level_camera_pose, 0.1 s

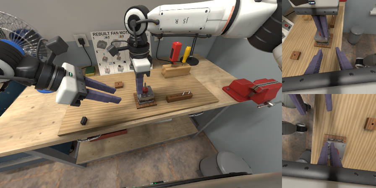R -7 304 317, 0 100 0, -23 0 97, 8. L -101 262 248, 62 71 35, 49 0 -87, 47. Base. Camera 1332, 0 72 70, 100 0 0
R498576329500600500477500597008 L475566312562571535549500413047 B500500500

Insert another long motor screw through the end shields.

R498581329500600500477500597000
